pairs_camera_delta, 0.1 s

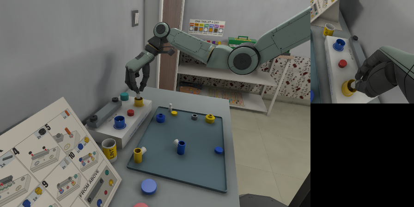R -76 -68 837, -4 87 48, -90 18 -40, 4, tips 19 43 149, 31 65 150, 9 67 150, -14 50 70. Base. Camera 1291, 4 -87 -49

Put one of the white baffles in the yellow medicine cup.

position x=+0 y=+6 z=+4 grip=-4 thumb thumb_x=+0 thumb_y=+7 thumb_z=-2 index index_x=-1 index_y=-4 index_z=-1 middle middle_x=+0 middle_y=-4 middle_z=-2 ring ring_x=+0 ring_y=+0 ring_z=+0 | base forward=+0 left=+0 turn_left=+0.0
